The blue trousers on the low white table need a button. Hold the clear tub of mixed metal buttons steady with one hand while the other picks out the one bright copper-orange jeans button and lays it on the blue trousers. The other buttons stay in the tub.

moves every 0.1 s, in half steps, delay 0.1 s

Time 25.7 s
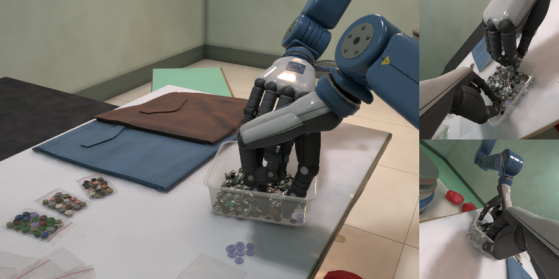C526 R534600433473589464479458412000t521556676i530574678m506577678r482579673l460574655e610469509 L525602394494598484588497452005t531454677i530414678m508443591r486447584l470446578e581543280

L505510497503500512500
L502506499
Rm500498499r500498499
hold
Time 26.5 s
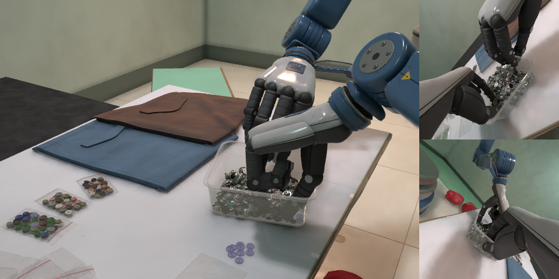C526 R534600433473589464479458412000t521557676i530574678m506577678r482579673l460574655e610469509 L525604394486598486588506452005t532455677i530414678m508443591r486447584l470446578e584544278

L497504499499496494500t500501501
L497502499498496496500
hold
L499502498
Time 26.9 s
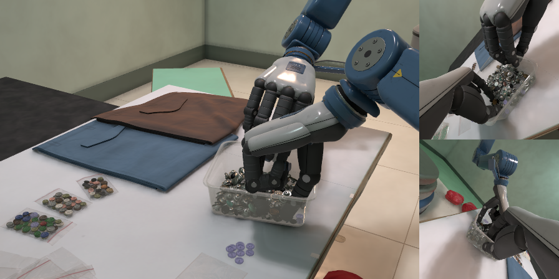C526 R534600433473589464479458412000t521557676i530574678m506577678r482579673l460574655e610469509 L525605394490598484589502455004t532454677i530414678m508443591r486447584l470446578e584544280

hold
hold
L499502498497500499500
L499502498496500495500e486498507
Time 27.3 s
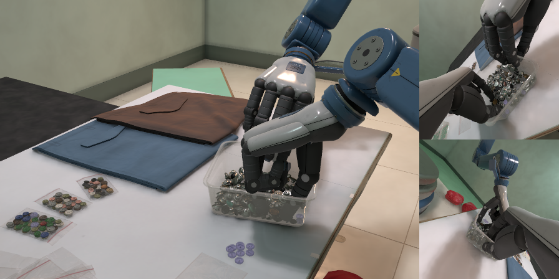C526 R534600433473589464479458412000t521557676i530574678m506577678r482579673l460574655e610469509 L525605394491598484590501456004t532454678i530414678m508443591r486447584l470446578e584545280

Lt501501500
L498500496
hold
Rt501508498m500497498 Lt500501500
